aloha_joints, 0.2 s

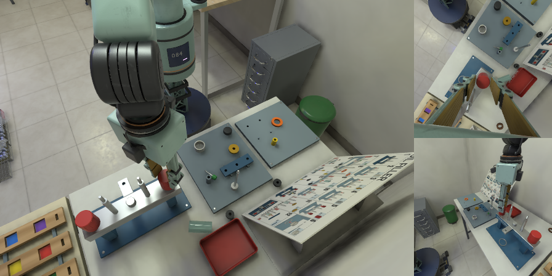R joints 25 43 81 0 56 -143, 840 -371 193, 0 0 -100, 88 47 0, 47. Torso joints 153. Base. Camera 1126 -412 764, -48 28 -83, 51 86 0
[0.429, 0.746, 1.411, 0.000, 0.985, -2.489, 0.27, 0.153, 0.000, 0.000, 0.000]

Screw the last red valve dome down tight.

[0.429, 0.748, 1.408, 0.000, 0.987, -2.837, 0.27, 0.153, 0.000, 0.000, 0.000]
